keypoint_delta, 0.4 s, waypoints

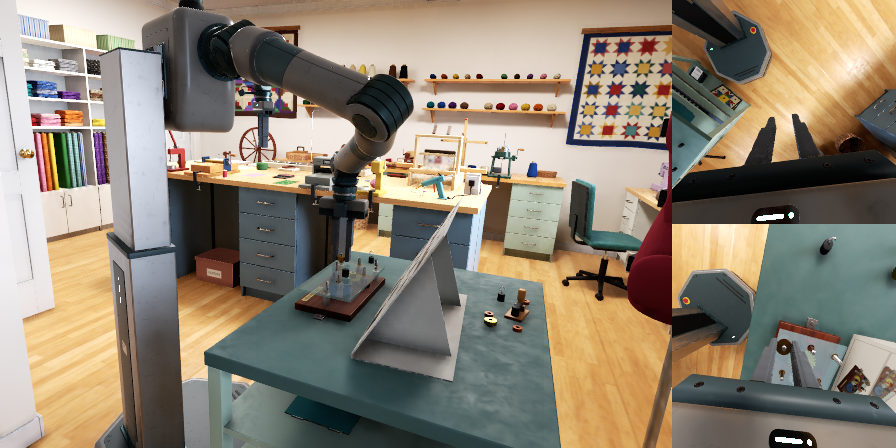R 31 371 1133, 0 100 0, 96 0 -29, 25. L -289 103 1714, 0 100 0, -46 0 89, 31. Base. Camera 442, 1 24 97, 100 -4 0

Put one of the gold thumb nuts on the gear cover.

R500501499538500506464500494 L500500500 B500500500
